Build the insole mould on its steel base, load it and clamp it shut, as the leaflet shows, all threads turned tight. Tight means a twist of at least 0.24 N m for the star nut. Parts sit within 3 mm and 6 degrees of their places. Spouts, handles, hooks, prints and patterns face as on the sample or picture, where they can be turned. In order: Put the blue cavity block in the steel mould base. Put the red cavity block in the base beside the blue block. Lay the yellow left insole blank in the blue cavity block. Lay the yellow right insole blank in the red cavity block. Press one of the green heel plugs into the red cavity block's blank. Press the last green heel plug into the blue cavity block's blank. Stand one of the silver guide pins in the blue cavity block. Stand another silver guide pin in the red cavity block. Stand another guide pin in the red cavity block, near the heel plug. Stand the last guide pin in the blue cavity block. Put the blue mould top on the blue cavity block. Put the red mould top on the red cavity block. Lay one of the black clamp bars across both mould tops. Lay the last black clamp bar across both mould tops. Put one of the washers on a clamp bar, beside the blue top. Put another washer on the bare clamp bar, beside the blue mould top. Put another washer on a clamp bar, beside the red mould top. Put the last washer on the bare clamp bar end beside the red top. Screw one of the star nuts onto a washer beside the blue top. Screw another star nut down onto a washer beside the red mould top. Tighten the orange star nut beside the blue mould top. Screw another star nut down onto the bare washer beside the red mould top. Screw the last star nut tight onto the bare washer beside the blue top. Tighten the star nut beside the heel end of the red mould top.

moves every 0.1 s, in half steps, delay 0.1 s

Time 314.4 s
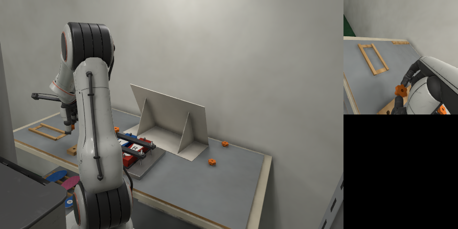C523 R412640512500600504489496599016t525542654i524593655m509564589r486560580l469560572e463527395

R610488497500490500500
R606494496498492500500
R599498497498492500500
R593500497500492498500
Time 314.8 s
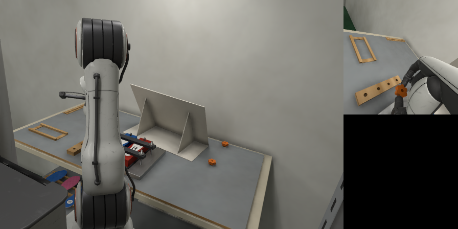C523 R435638511499600504482496598016t525542654i524593655m509564589r486560580l469560572e470525390

R591498497500492498500
R592500495499492498500
R595498498498492500500
R605500498500490500500
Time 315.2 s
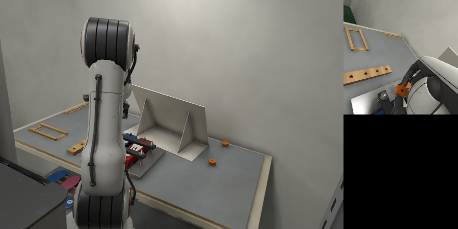C523 R454638511499600504476496597016t525542654i524593655m509564589r486560580l469560572e474525388

R612500496500490498500
R612500496500490498500
R612502496498490500500
R612506496498490500500
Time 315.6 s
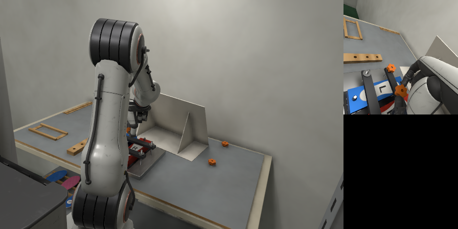C523 R478638510498600504469496595016t525542654i524593655m509564589r486560580l469560572e478525390

R602512495499492498500
R575520495
R544522496
R519514498500500498500
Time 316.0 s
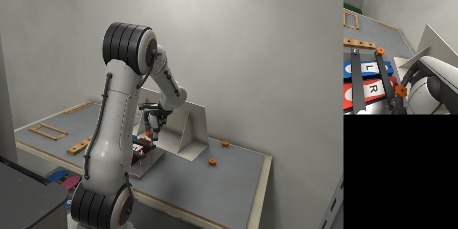C523 R497642509498600503465496593016t525542654i524593655m509564589r486560580l469560572e484527395

R504502499
hold
hold
hold
